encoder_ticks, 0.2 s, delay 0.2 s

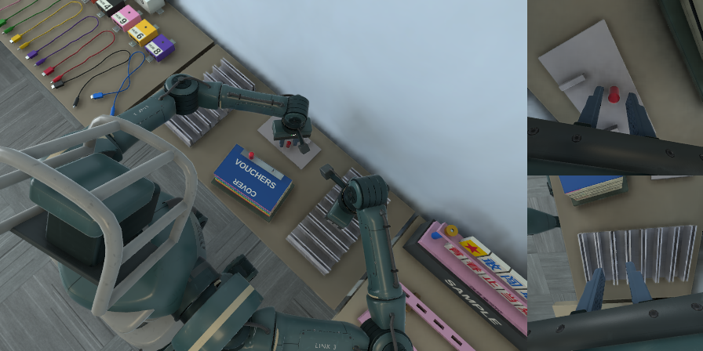R joints 78 56 -63 113 94 -104 137, 413 -235 957, -1 9 -100, 99 16 0, 31. L joints 74 7 -83 62 74 -87 105, 537 13 791, 0 0 -100, -77 64 0, 33. Torso joints 327. Base. Camera 119 -219 1807, 26 20 -95, 69 -72 4
2931,2686,1334,3329,3117,862,3607,31,2895,2128,1101,2757,2893,1060,3246,33,327,0,0,2048

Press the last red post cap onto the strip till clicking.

2931,2686,1334,3329,3117,862,3607,31,2895,2128,1101,2757,2893,1060,3246,0,326,0,0,2048
